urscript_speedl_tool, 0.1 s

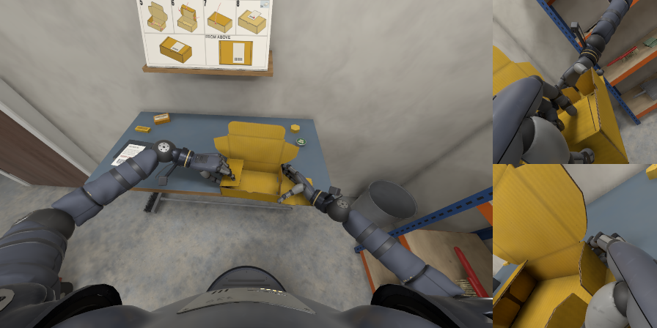R 117 543 338, -97 22 9, 8 -3 100, 96, tips 15 -29 113, 21 125 111, 4 124 112, -12 122 112, -27 119 90. L -76 513 329, 49 87 -4, -87 49 8, 29, tips 15 -17 124, 15 -79 125, 6 -43 74, -10 -40 66, -22 -39 59. Base. Head 0 52. Camera 1432, 0 79 62, 100 0 0

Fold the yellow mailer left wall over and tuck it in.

speedl(in_tool([0.000, 0.000, 0.000, 0.00, 0.00, 0.00]), a=5) # right
rq_move(0) # right
set_thumb([0.000, 0.000, 0.000]) # right
set_index([0.000, 0.000, 0.000]) # right
set_middle([0.000, 0.000, 0.000]) # right
set_ring([0.000, 0.000, 0.000]) # right
set_little([0.000, 0.000, 0.000]) # right
speedl(in_tool([0.000, -0.001, 0.023, -0.74, -0.03, 0.03]), a=5) # left
rq_move(211) # left
set_thumb([0.000, -0.041, -0.010]) # left
set_index([0.000, 0.042, 0.000]) # left
set_middle([0.000, 0.000, -0.020]) # left
set_ring([0.008, 0.001, -0.028]) # left
set_little([0.000, 0.000, -0.033]) # left
set_base([0.000, 0.000, 0.00])
set_head([0.00, 0.00])
